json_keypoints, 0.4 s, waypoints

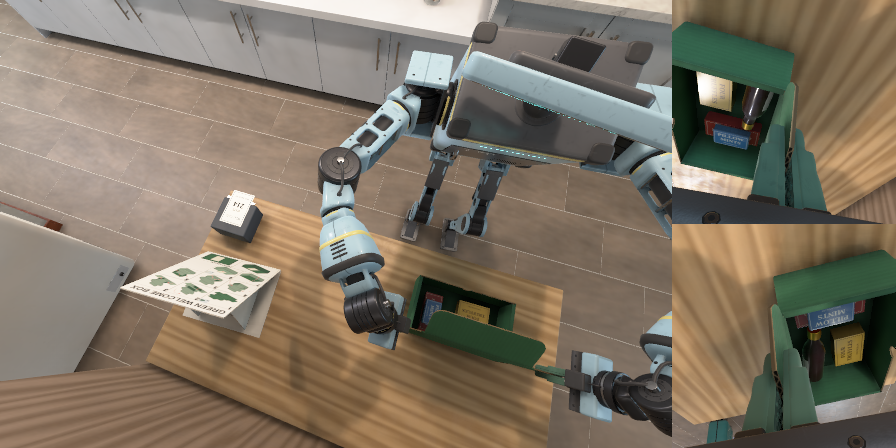R 644 -166 979, -2 42 -91, -100 3 3, 2. L 655 153 982, -3 -43 -90, 100 0 -3, 2. Base. Camera 699 -256 1771, -32 -16 -94, -27 96 -7
{"right": {"points": [646.0, -216.8, 1088.2, 655.0, -166.5, 979.1, 632.8, -165.9, 979.8]}, "left": {"points": [658.0, 204.6, 1090.6, 665.7, 153.2, 981.9, 643.5, 153.3, 982.5]}, "base": [0.0, 0.0, 0.000]}

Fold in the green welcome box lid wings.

{"right": {"points": [617.0, -211.5, 1089.6, 640.1, -166.6, 980.3, 620.9, -160.4, 980.6]}, "left": {"points": [635.4, 202.2, 1089.8, 653.8, 153.9, 981.0, 633.9, 149.5, 981.6]}, "base": [0.1, 0.1, 0.000]}
